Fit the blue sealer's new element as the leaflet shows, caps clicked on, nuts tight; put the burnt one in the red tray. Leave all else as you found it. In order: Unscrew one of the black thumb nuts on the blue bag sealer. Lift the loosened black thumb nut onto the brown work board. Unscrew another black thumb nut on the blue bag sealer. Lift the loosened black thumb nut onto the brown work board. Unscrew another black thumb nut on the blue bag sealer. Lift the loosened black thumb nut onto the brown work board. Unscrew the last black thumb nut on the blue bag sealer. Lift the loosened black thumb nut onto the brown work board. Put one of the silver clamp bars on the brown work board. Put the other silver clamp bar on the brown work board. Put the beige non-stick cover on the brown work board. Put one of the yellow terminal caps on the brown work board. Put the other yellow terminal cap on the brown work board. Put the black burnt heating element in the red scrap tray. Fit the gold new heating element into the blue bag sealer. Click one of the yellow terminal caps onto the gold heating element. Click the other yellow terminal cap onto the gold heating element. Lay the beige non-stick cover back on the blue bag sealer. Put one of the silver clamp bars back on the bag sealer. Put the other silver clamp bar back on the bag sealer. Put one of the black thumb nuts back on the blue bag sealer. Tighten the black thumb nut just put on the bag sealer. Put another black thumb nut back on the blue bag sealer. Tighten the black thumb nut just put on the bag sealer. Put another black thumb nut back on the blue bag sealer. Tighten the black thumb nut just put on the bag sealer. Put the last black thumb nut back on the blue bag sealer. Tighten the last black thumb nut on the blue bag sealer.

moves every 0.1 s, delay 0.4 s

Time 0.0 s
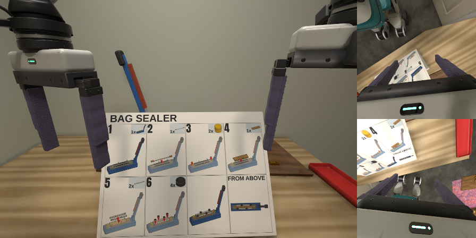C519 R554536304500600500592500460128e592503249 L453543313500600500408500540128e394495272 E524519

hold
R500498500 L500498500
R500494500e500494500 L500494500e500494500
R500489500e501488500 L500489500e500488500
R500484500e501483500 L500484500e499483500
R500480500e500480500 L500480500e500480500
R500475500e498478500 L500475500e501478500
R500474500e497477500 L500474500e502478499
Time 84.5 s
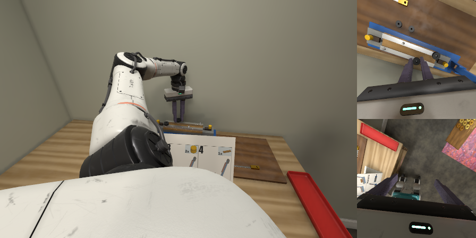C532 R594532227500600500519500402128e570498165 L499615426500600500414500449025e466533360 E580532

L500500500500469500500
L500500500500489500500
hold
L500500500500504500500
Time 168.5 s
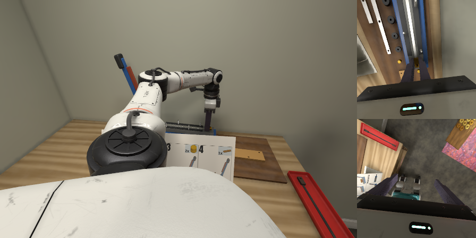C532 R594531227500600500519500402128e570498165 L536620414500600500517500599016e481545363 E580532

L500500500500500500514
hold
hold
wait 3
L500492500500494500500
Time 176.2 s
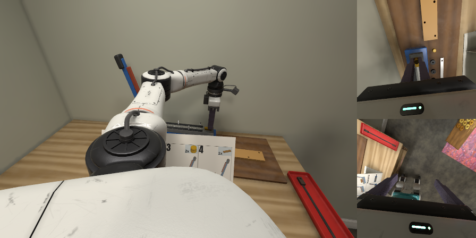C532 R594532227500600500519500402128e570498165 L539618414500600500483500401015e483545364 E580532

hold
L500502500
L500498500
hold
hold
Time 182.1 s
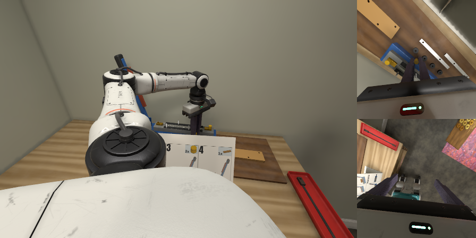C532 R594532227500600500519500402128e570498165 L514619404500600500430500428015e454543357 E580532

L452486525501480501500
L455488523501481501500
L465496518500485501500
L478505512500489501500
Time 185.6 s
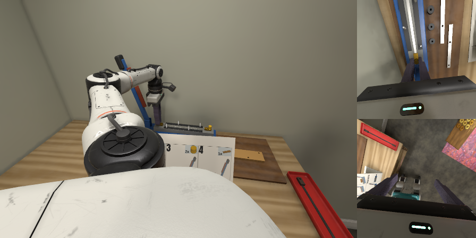C532 R594532227500600500519500402128e570498165 L473618426500600501483501401015e448544355 E580532

hold
hold
hold
L500500500
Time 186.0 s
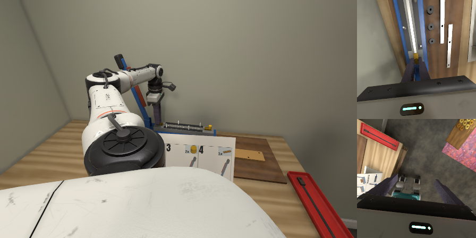C532 R594532227500600500519500402128e570498164 L473618425500600500483500401015e448544354 E580532

hold
hold
hold
L500500500500500500517
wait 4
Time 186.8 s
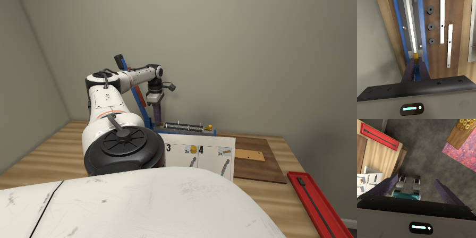C532 R594532227500600500519500402128e570498165 L473618425500600500483500401015e448544355 E580532

hold
hold
hold
L501488500
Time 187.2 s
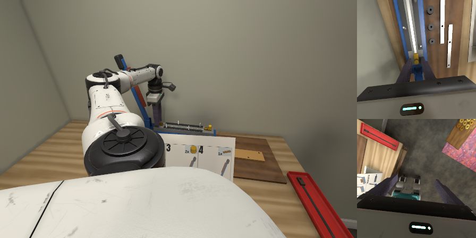C532 R594532227500600500519500402128e570498165 L473618425500600500483500401032e448544355 E580532

L505476498500500500540
L521478492500500500540
L538486486499500500540
L550495482499500500540
L554501481500500500540
L555503480500500500519
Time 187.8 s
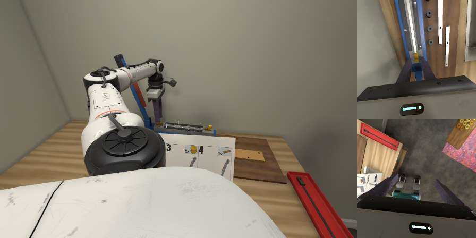C532 R594532227500600500519500402128e570498165 L475612425500600500483500401032e448543354 E580532

L555503480
L556504480
L556504480
L555503480
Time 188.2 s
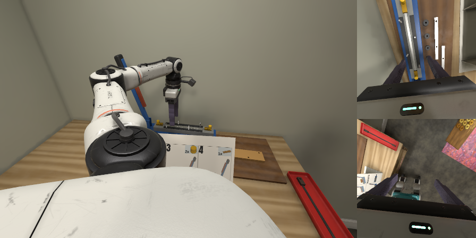C532 R594532227500600500519500402128e570498165 L497610417500600500483500401076e451542356 E580532

L555503480
L555503480
L555503480
L555503480500501499500
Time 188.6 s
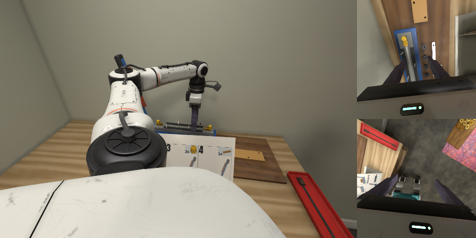C532 R594532227500600500519500402128e570498165 L522612408500600500483500401076e462543360 E580532

L555505480
L554510481e545502498
L550517482e544502495
L539529486
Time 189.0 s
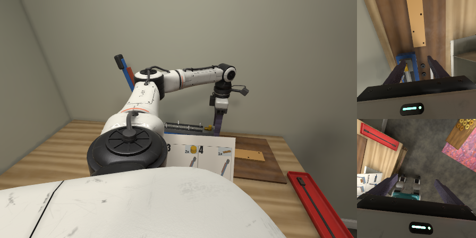C532 R594532227500600500519500402128e570498165 L546613399500600500483500401076e478545363 E580532

L526539491
L513535496
L504525499
L501513500
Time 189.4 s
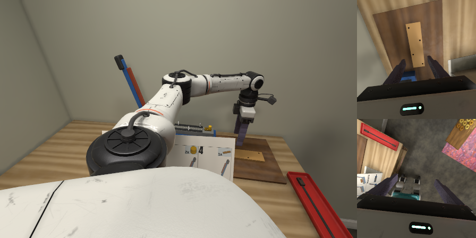C532 R594533227500600500519500402128e570498164 L569619391500600499482499402076e498547362 E580532

hold
hold
hold
hold
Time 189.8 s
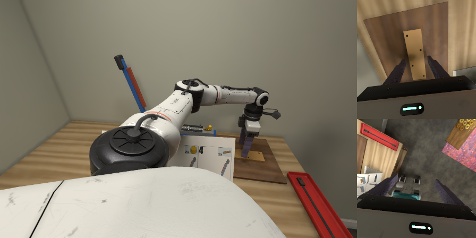C532 R594532227500600500519500402128e570498164 L575633389500600500482500402076e507552360 E580532

L500508500
L500516500
L500519500
L500517500
L500510500
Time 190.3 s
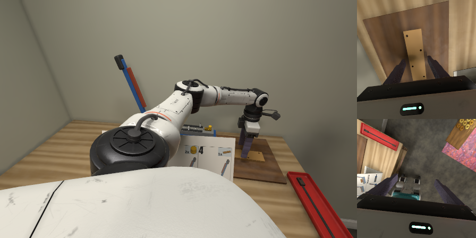C532 R594532227500600500519500402128e570499164 L575634390500600500482500402076e507552360 E580532

hold
hold
L500500500500500501472
hold
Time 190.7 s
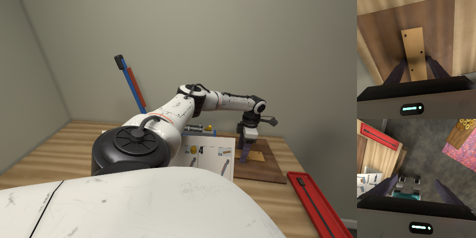C532 R594533227500600500519500402128e570499164 L574641389500600500482500402076e508555359 E580532

L500500500
hold
hold
hold
hold
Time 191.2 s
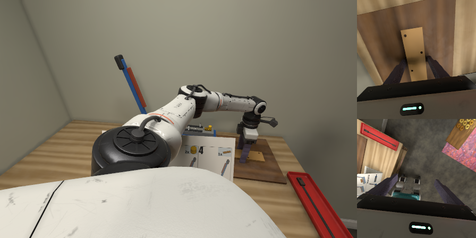C532 R594533227500600500519500402128e570499164 L575641390499600500482500402076e509555359 E580532

hold
L500488500
L498474501
L491460504
L482452507500500500500
L469456514
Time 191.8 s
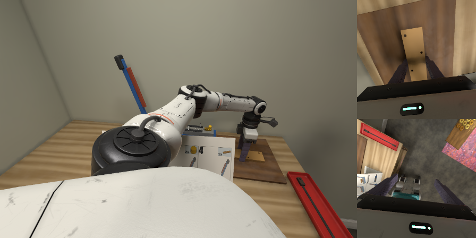C532 R594533227500600500519500402128e570498164 L574641389499600500482500402059e508555359 E580532

L457466519
L449478522
L446486523
L445489524
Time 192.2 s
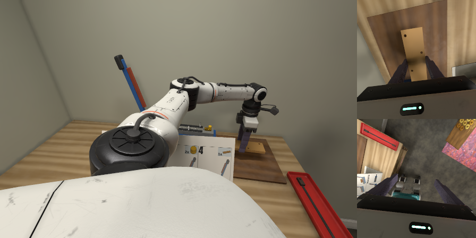C532 R594533227500600500519500402128e570499164 L571625391500600500482500402059e502550361 E580532

L445490525
L445490525
L445490524e469499496
Re500502502 L445490524e473502494
